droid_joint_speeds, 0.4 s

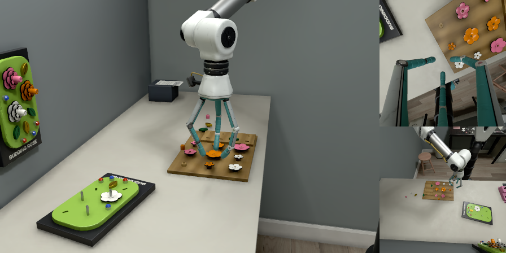R joints 99 52 -125 111 -96 62 26, 419 -210 866, 1 0 -100, -84 -54 -1, 45, tips 0 -29 200, 25 15 200, -25 15 200. Torso joints 424. Base. Camera 243 655 1260, 25 -90 -35, -96 -27 -1

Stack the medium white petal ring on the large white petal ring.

[-0.15, 0.28, 0.05, 0.14, -0.21, 0.02, -0.09, 0.74, 0.000, 0.000, 0.000, 0.000, 0.000, 0.000, 0.000, 0.000, 0.000, 0.000, 0.000, 0.000, 0.000]
